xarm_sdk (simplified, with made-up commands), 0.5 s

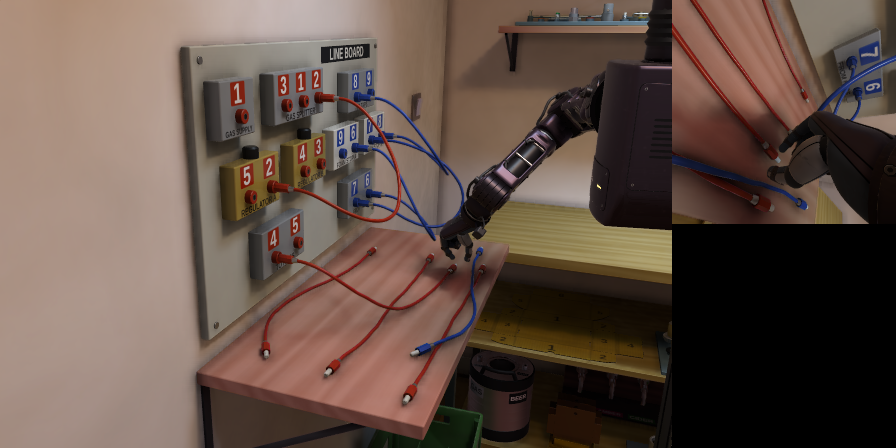R 320 -409 48, -21 -34 -92, 94 -34 -8, 12, tips 12 22 105, 13 57 105, 6 36 62, -8 34 55, -18 33 50. Base. Camera 298 962 547, 21 -93 -30, -98 -22 0
arm.set_servo_cartesian([320.2, -408.6, 48.0, -174.9, 23.2, 71.9])
arm.set_gripper_position(129)
arm.move_thumb(12.4, 21.7, 104.8)
arm.move_index(12.6, 56.6, 105.3)
arm.move_middle(5.6, 36.4, 62.5)
arm.move_ring(-8.2, 33.9, 55.4)
arm.move_little(-17.8, 32.5, 49.7)
base.move(0.0, 0.0, 0.0)

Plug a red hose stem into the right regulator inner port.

arm.set_servo_cartesian([328.8, -433.5, 35.9, -179.9, 31.8, 75.8])
arm.set_gripper_position(130)
arm.move_thumb(12.4, 21.8, 104.8)
arm.move_index(13.0, 56.4, 105.9)
arm.move_middle(5.5, 36.3, 61.9)
arm.move_ring(-8.2, 33.3, 54.9)
arm.move_little(-17.4, 32.6, 49.1)
